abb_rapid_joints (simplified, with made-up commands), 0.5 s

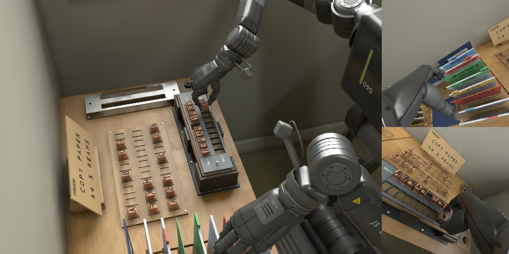R joints 71 79 -83 132 -139 67 -107, 398 -313 102, 0 0 -100, 99 -16 0, 6, tips 15 32 124, 15 61 125, 7 45 62, -10 43 56, -22 42 51. L joints 78 37 -40 97 52 -105 37, 551 229 325, -1 0 -100, -100 0 1, 96, tips 15 12 123, 21 -106 124, 4 -106 125, -13 -107 122, -28 -104 102. Torso joints 282. Base. Camera 777 508 1015, -25 -61 -75, -93 37 1
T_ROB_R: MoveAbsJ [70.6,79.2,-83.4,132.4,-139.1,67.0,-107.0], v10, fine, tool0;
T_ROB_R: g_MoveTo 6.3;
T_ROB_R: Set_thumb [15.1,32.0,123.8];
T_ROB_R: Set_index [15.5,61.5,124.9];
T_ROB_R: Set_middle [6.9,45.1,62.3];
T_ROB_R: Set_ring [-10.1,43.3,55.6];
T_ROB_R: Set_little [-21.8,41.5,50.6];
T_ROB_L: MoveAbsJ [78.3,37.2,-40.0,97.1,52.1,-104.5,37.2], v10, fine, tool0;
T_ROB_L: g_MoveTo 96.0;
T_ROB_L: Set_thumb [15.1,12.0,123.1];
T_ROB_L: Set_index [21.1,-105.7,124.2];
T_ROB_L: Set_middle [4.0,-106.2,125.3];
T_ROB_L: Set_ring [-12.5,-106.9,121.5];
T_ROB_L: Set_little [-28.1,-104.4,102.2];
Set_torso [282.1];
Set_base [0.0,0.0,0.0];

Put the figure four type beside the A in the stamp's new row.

T_ROB_R: MoveAbsJ [69.2,78.7,-84.2,131.8,-141.2,66.0,-106.0], v30, fine, tool0;
T_ROB_R: g_MoveTo 0.0;
T_ROB_R: Set_thumb [16.1,44.7,119.9];
T_ROB_R: Set_index [17.4,49.1,121.0];
T_ROB_R: Set_middle [6.9,45.1,62.2];
T_ROB_R: Set_ring [-10.2,43.5,55.4];
T_ROB_R: Set_little [-21.1,40.7,51.3];
